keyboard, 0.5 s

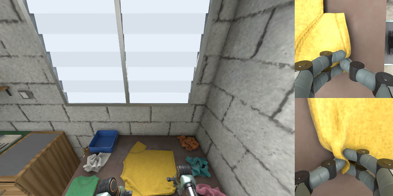R 204 866 310, -2 100 5, 0 -5 100, 0, tips 0 -6 141, 12 6 144, -12 5 143. L -114 843 224, 37 93 -1, 0 0 -100, 0, tips 0 3 141, 12 -5 145, -12 -7 145. Base. Head 0 28. Camera 881, 0 47 88, 100 0 0

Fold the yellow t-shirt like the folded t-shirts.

R> r8 w6 k5 j1 thumb 0 2 -1 L> d6 r11 w12 l1
